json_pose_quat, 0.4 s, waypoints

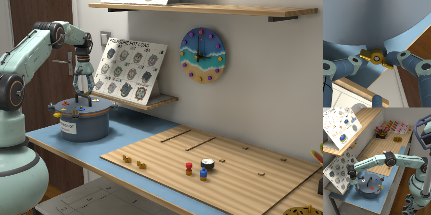R 581 360 163, 1 -1 -100, -12 99 -1, 61, tips 0 -22 146, 22 11 148, -60 35 146. Base. Camera -556 -1195 658, 70 65 -29, 68 -74 0
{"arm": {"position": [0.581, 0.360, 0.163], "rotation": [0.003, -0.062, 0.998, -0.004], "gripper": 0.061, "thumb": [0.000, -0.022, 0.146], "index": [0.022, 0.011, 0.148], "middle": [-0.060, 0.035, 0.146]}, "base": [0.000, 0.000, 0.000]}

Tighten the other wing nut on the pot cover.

{"arm": {"position": [0.585, 0.350, 0.163], "rotation": [0.004, 0.349, 0.937, 0.000], "gripper": 0.058, "thumb": [0.000, -0.025, 0.146], "index": [-0.001, 0.017, 0.138]}}
